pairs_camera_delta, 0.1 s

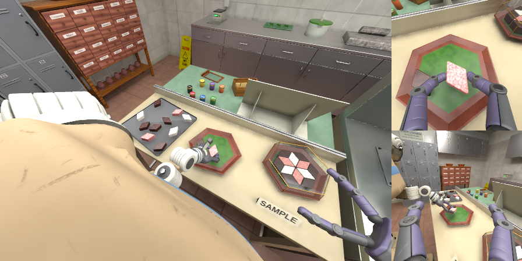R 295 144 308, -59 -59 55, 81 -45 38, 126, tips 0 -74 146, 0 74 147. L 83 102 638, 54 3 84, 67 58 -45, 35, tips 0 26 146, 0 -26 147. Base. Head 44 52. Camera 631, 0 -61 -79

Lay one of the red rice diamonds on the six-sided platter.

R: position x=+0 y=+0 z=+0 rotation rx=+0.0 ry=+0.1 rz=+0.0 | L: position x=+0 y=+11 z=+14 grip=-15 thumb thumb_x=+0 thumb_y=-5 thumb_z=-1 index index_x=+0 index_y=+8 index_z=-2 | base forward=+0 left=+0 turn_left=+0.0
